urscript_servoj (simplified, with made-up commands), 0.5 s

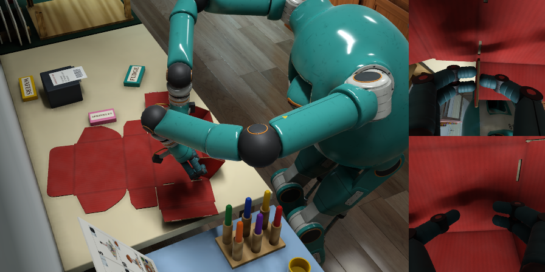R joints 114 42 -93 95 -87 73 -11, 498 -37 33, 3 -1 -100, -4 -100 1, 46, tips 0 -33 133, 12 30 132, -12 30 132. L joints 106 47 -86 78 -63 94 -40, 467 123 53, -49 -1 -87, -2 -100 2, 3, tips 0 11 129, 12 -8 131, -12 -9 130. Torso joints 405. Base. Camera 672 1051 1039, -17 -72 -67, -98 22 1
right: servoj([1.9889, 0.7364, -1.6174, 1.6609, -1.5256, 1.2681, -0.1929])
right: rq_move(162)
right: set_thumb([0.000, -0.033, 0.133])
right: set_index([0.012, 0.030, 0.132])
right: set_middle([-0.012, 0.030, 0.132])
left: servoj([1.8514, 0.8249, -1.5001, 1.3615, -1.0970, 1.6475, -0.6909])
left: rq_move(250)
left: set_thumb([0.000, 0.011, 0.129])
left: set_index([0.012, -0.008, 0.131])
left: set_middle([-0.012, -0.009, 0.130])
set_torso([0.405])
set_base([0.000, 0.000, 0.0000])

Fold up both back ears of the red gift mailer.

right: servoj([2.0512, 0.8372, -1.5485, 1.6953, -1.4362, 1.3403, -0.2561])
right: rq_move(204)
right: set_thumb([0.000, -0.022, 0.129])
right: set_index([0.012, 0.018, 0.130])
right: set_middle([-0.012, 0.018, 0.131])
left: servoj([1.9073, 0.9460, -1.4673, 1.5995, -1.1435, 1.5788, -0.5610])
left: rq_move(215)
left: set_thumb([0.000, 0.019, 0.129])
left: set_index([0.012, -0.018, 0.130])
left: set_middle([-0.012, -0.018, 0.130])
set_base([0.000, 0.000, 0.0001])
